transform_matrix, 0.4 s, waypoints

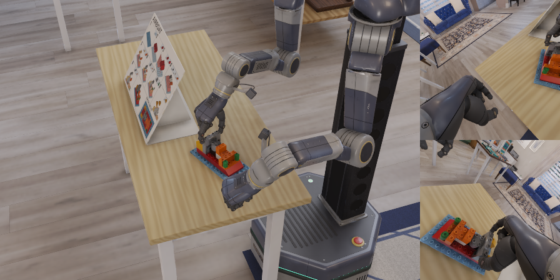R 442 -36 84, 1 1 -100, 95 32 2, 42, tips 15 8 124, 15 85 125, 6 46 62, -10 42 56, -22 42 51. L 478 270 111, -22 -19 -96, -92 37 14, 11, tips 15 -28 124, 15 -65 125, 7 -43 74, -10 -40 66, -22 -39 60. Base. Camera 861 1092 1111, -26 -71 -66, -93 36 -2
right matrix: -0.321 0.947 0.013 0.442 0.947 0.321 0.008 -0.036 0.004 0.015 -1.000 0.084; gripper: 0.042; thumb: 0.015 0.008 0.124; index: 0.015 0.085 0.125; middle: 0.006 0.046 0.062; ring: -0.010 0.042 0.056; little: -0.022 0.042 0.051
left matrix: -0.329 -0.919 -0.218 0.478 -0.909 0.371 -0.189 0.270 0.255 0.136 -0.957 0.111; gripper: 0.011; thumb: 0.015 -0.028 0.124; index: 0.015 -0.065 0.125; middle: 0.007 -0.043 0.074; ring: -0.010 -0.040 0.066; little: -0.022 -0.039 0.060
base: 0.000 0.000 0.000

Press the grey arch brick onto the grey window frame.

right matrix: -0.323 0.946 0.002 0.437 0.946 0.323 0.004 -0.038 0.003 0.003 -1.000 0.097; gripper: 0.061; thumb: 0.015 -0.008 0.124; index: 0.015 0.100 0.125; middle: 0.006 0.043 0.069; ring: -0.009 0.039 0.059; little: -0.022 0.041 0.055
left matrix: -0.329 -0.919 -0.218 0.477 -0.909 0.371 -0.189 0.270 0.255 0.136 -0.957 0.112; gripper: 0.010; middle: 0.007 -0.043 0.075
base: 0.001 0.000 0.000
